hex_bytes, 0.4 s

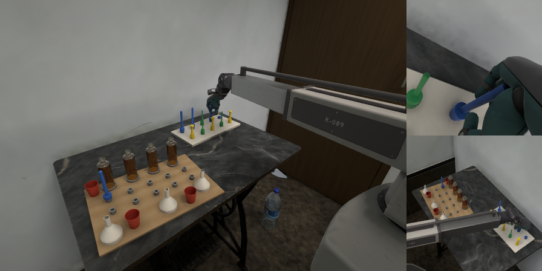R 54 438 1054, -1 100 -7, -44 6 90, 5, tips 17 29 103, 18 65 104, 7 33 78, -8 30 70, -17 31 61. Base. Camera 499, 1 48 88, 100 -1 0

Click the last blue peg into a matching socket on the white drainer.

7F37F7752800800800F3C80680E8068008008007F480F84480380F83C8028027FD800800800
